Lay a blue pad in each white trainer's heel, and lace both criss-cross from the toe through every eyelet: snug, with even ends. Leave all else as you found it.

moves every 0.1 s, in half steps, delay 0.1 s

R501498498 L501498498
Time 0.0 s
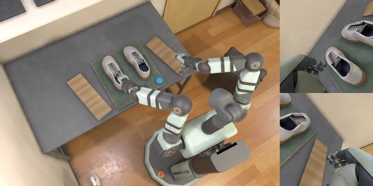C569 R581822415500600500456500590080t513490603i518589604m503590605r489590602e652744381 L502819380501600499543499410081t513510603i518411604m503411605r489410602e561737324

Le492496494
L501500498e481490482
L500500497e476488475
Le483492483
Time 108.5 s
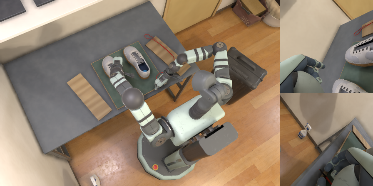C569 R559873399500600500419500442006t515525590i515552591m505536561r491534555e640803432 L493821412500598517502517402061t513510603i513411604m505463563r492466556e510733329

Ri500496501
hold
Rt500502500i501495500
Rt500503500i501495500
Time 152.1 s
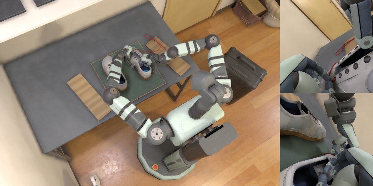C569 R530850429487599503414487549000t515531590i516548592m506536563r492534556e622783431 L510852451522595524469530410000t513467591i516458593m505462553r492464547e484790351

R496456507
R497444516499492502500
R501442524499484504500
R504458539501474506500
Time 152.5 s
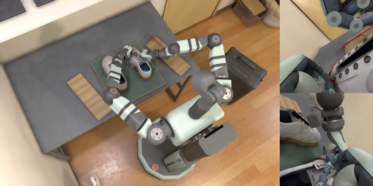C569 R529840432486599502412487546000t515531590i516548592m506536563r492534556e623778430 L510852451522595524469530410000t513467591i516458593m505462553r492464547e484790352

R502478551501466508500
R503492559501462508500
R504496558502462510500
R504496555502462510500
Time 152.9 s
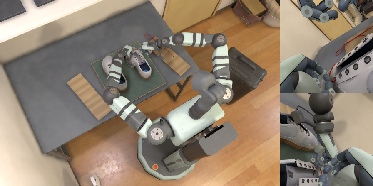C569 R529836443481598498405482524000t515531590i516548592m506536563r492534556e630780431 L510852451522595524469530410000t513467591i516458593m505462553r492464547e484790352

R503496557501460511500
R501496555501460508500
R501498555501462508500
R501496552501464508500
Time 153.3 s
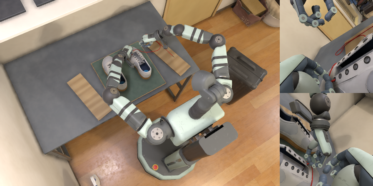C569 R530835455475597493403475496000t515531590i516548592m506536563r492534556e629783432 L510852451522595524469530410000t513467591i516458593m505462553r492464547e484790352

R503498549501466508500
R501494537501474506500
R502496523502482504500
R501496508
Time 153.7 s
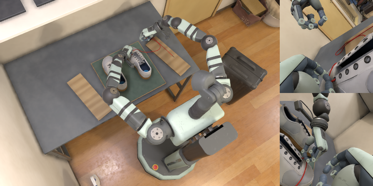C569 R530835465473595488408470475000t515531590i516548592m506536563r492534556e618785431 L510853451522595524469530410000t513467591i516458593m505462553r492464547e484790352

hold
R503498497500500500500
R503498497
hold
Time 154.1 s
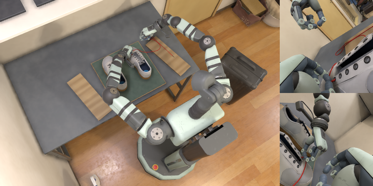C569 R530835465472595488409470473000t515531590i516548592m506536563r492534556e616786431 L510852451522595524469530410000t513467591i516458593m505462553r492464547e484790351

hold
hold
L501498498
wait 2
Lt502494496i501507495m500500501r500500501
Lt502499498i501500497m500501504r500501504
L501498498t501504499i499493499m500500505
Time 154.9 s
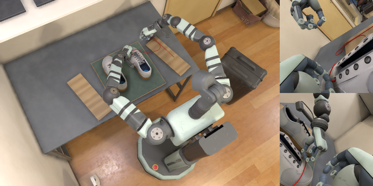C569 R530835466472595488409470473000t515531590i516548592m506536563r492534556e616785431 L510852451522595524469530410000t514467591i517458593m505462553r492464547e484790352

Lt500506500i497490500m500502507r500502506
Lt500506501i497491501m500501506r500502506
Lt500504500m500500505r500501504
Li499499500r500500502
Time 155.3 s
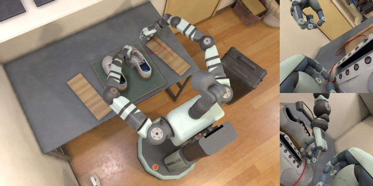C569 R530835466472595488409470473000t515531590i516548592m506536563r492534556e616785431 L510852452522595524469530410001t515471590i516450592m505464559r492466552e484790352

Lm500499501
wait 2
Lt500501500i500499499
hold
L501494498i500499500
L501484498
L503472497500496500500
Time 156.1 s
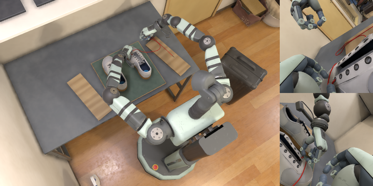C569 R530835466472595488409470473000t515531590i516548592m506536563r492534556e616785431 L510852452522595524469530410007t514474590i515447591m505463562r492466555e484790352

L504464495499492502500
L509464495496486505500
L512468495494478508500
L518470494491472508500
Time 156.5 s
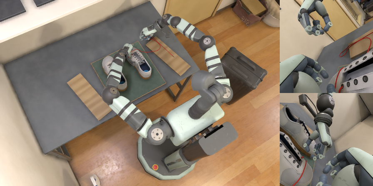C569 R530835465472595488409470473000t515531590i516548592m506536563r492534556e616785431 L511846451520595524474528408007t514474590i515447592m505463563r492466555e484785351

L519470492491468508500
L519472492490466510500
L518472494491466511500
L518472494491466511500
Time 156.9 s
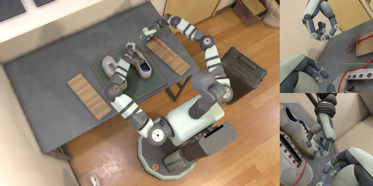C569 R530835466472595488409470473000t515531590i516548592m506536563r492534556e616786431 L514841450509597520494521402007t514474590i515447592m505463563r492466555e488776352

L516474493490468510500
L515478494492474506500
L509484495495482506500
L504490495497490503500
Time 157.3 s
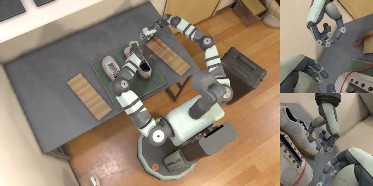C569 R530835466472595488409470473000t515531590i516548592m506536563r492534556e616786431 L517836449499599515515514402007t514474590i515447592m505463563r492466555e496769356

L501494496499496502500
L500498497
hold
hold
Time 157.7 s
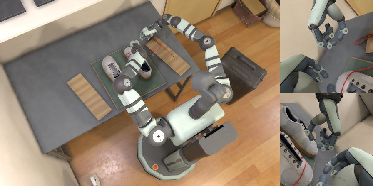C569 R530835466472595488409470473000t515531590i516548592m506536563r492534556e616786431 L518835449497599513519513403007t514474590i515447592m505463563r492466555e498768357

Lt500501501i499499501
Lt500507507i498492508
Lt500518513i498478513
Lt501527513i498470510
Lt499526507i500475504
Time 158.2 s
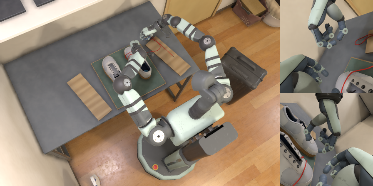C569 R530835466472595488409470473000t515531590i516548592m506536563r492534556e616786431 L518835449497599513519513403026t515486600i512431603m505463563r492466555e498768357

Lt499519501
Lt498510498i501495499
Lt499505499
hold
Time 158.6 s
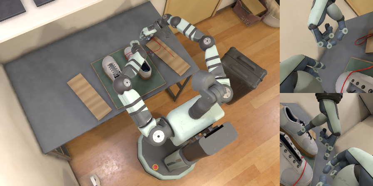C569 R530835466472595488409470473000t515531590i516548592m506536563r492534556e616786431 L518835449497599513519513403059t513509604i513412604m505463563r492466555e498768357

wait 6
L501500498500498500500t500494501i500506501
L501502498499494502500t500491501i500509501
L501504498497490503500t500489501i500511501
L501506498496484505500t500489500i500510500
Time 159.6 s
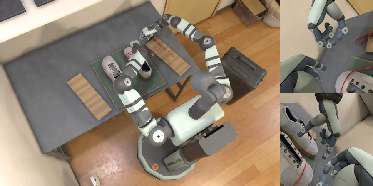C569 R530835466472595488409470473000t515531590i516548592m506536563r492534556e616786431 L518835449496599512521513403050t513504604i513419605m505463563r492466555e499768358

L501508498495480506500t500489500i500511500
L501510498494478508500t500489500i500511500
L501510498492476506500t500488500i500511500
L501510498492476506500t500489500i500511500
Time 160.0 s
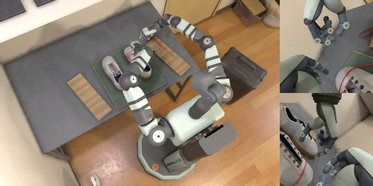C569 R530835466472595488409470473000t515531590i516548592m506536563r492534556e616786431 L518837449490599507534510407030t513491604i513432605m505463563r492466555e505768362

L501512498494476508500t500490500i500511500
L501514498495480506500t500492500i500511500
L501514498496484505500t500491500i500504500
L500512497497490503500t500497500i500504500
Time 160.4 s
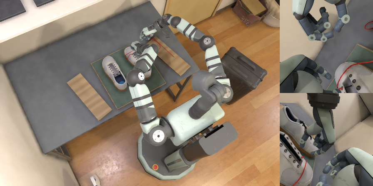C569 R530835466472595488409470473000t515531590i516548592m506536563r492534556e616786431 L518840449486599501547508412014t513480605i513444605m505463563r492466555e514770368

L501510496t500496500
L498510496500498500500t500499499i500503499
L500510497t500493498i501507498m500500498r500500499
L500508497t500498500i500501500m499500500r500500501
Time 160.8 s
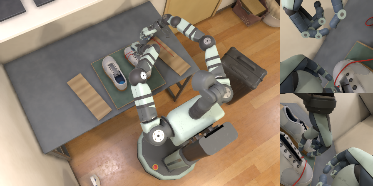C569 R530835466472595488409470473000t515531590i516548592m506536563r492534556e616786431 L518843449485599499552507415007t513475604i513447605m505463563r492466555e517772370

L500506497t500498500i500502500m499500500r500501500
L500506497t500495499i500504499m500500498r500500498
L500504497t499501501i499498501m500500501r500499500
Lr500500501
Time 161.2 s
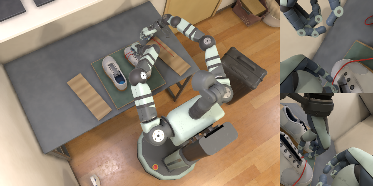C569 R530835466472595488409470473000t515531590i516548592m506536563r492534556e616786431 L518845449485599499552507415000t513470603i514452604m505463561r492466554e517773370

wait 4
L498498496
hold
hold
hold
L500500497497502503500t500498500i500502500
L501504498495506506500
